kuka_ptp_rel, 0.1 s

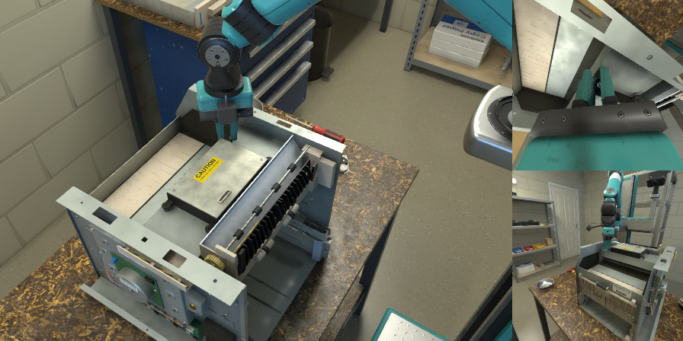R joints -27 47 89 0 44 75, 695 136 328, 0 0 -100, -75 -66 0, 12. Torso joints 904. Camera 278 664 941, 38 -57 -73, -83 -55 0

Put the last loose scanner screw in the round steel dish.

; hold
